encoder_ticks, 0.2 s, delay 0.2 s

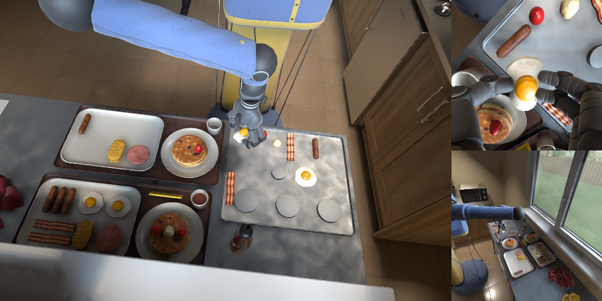R joints 92 33 -112 127 -72 -12 141, 551 -109 88, 1 1 -100, 76 65 2, 32, tips 0 -29 160, 15 26 161, -15 25 161. Torso joints 750. Base. Camera 1116 -227 938, -51 6 -86, -1 100 7
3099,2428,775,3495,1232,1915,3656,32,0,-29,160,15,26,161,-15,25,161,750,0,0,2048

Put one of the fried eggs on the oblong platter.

3154,2554,768,3554,1216,1950,3589,17,0,-25,158,15,23,160,-15,23,160,749,0,0,2048
